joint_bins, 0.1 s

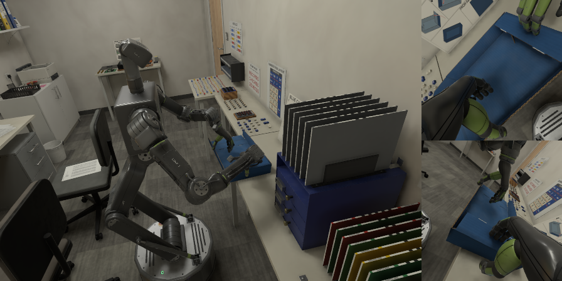R joints 35 38 -39 89 89 -72 -61, 459 -141 68, 1 16 -99, 7 99 16, 55, tips 15 12 124, 21 82 125, 5 81 125, -12 82 122, -27 82 111. L joints 37 28 -56 115 32 -98 55, 391 83 66, -30 3 -95, -95 10 30, 76, tips 15 0 125, 21 -91 125, 4 -92 125, -12 -88 121, -27 -88 110. Torso joints 446. Base. Camera 180 -1100 834, 11 86 -50, 98 -18 -10

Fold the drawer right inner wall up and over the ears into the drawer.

128 128 128 128 128 128 128 149 128 128 128 129 127 128 128 129 128 128 128 128 128 128 128 130 129 128 124 120 137 124 213 128 128 128 128 128 128 128 128 128 128 128 128 128 128 128 128 128 128 128
